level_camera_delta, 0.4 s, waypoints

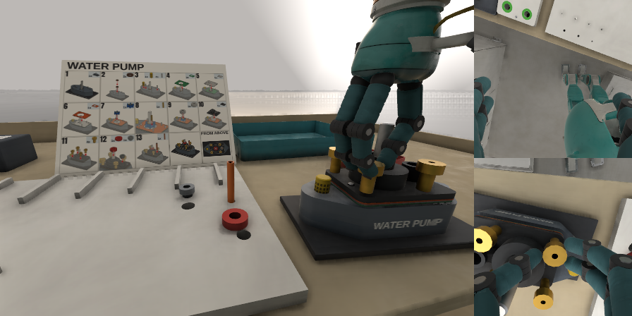R 164 77 229, 1 100 0, -94 1 -35, 24, tips 0 -21 145, 12 20 147, -12 20 147. L -355 -208 -18, 0 100 0, 88 0 48, 126, tips 0 75 145, 12 -74 147, -12 -74 147. Base. Head -29 18. Camera 189, 0 31 95, 100 0 0

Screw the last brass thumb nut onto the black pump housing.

R500500499499502500492t500504500i500495500m500495500 L500500500 B500500500 E501499
